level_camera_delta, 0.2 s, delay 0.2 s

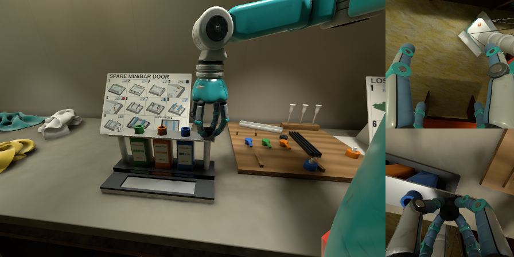R 40 155 355, 1 100 1, 82 -1 -58, 26, tips 0 -20 124, 20 0 124, 0 19 124, -20 0 124. L -403 -114 -118, 0 100 0, 70 0 71, 126, tips 0 73 123, 73 0 123, 0 -73 123, -73 0 123. Base. Head -46 23. Camera 1108, 0 39 92, 100 0 0

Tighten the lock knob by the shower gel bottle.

R500500500501607501482t500514493i483500491m500484491r519500490 L500500500 B500500500 E501500
